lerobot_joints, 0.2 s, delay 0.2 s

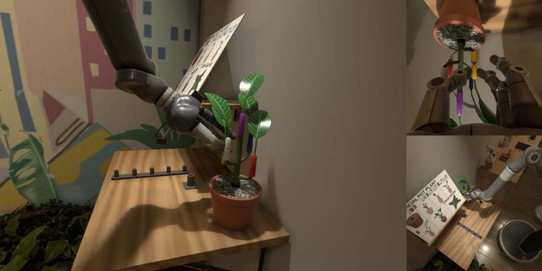R joints -12 56 33 104 -147 57 32, 695 355 203, 79 10 -60, -9 99 5, 5, tips 0 -15 175, 30 43 187, 0 13 178, -30 44 188. Torso joints 860. Camera 639 -162 368, 0 96 -26, 100 1 5
{"j1.pos": -11.6, "j2.pos": 56.1, "j3.pos": 33.3, "j4.pos": 104.3, "j5.pos": -146.7, "j6.pos": 57.4, "j7.pos": 31.8, "grip.pos": 3, "thumb_x.pos": 0.0, "thumb_y.pos": -15.5, "thumb_z.pos": 174.6, "index_x.pos": 30.3, "index_y.pos": 43.4, "index_z.pos": 186.7, "middle_x.pos": 0.0, "middle_y.pos": 13.0, "middle_z.pos": 177.6, "ring_x.pos": -30.3, "ring_y.pos": 44.0, "ring_z.pos": 187.7, "t1.pos": 859.8}

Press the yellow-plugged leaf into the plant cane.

{"j1.pos": -11.9, "j2.pos": 57.4, "j3.pos": 32.8, "j4.pos": 103.6, "j5.pos": -147.7, "j6.pos": 57.7, "j7.pos": 32.5, "grip.pos": 0, "thumb_x.pos": 0.0, "thumb_y.pos": 15.4, "thumb_z.pos": 157.0, "index_x.pos": 30.3, "index_y.pos": 43.1, "index_z.pos": 186.7, "middle_x.pos": 0.0, "middle_y.pos": -35.2, "middle_z.pos": 143.6, "ring_x.pos": -30.3, "ring_y.pos": 43.7, "ring_z.pos": 187.7, "t1.pos": 859.8}
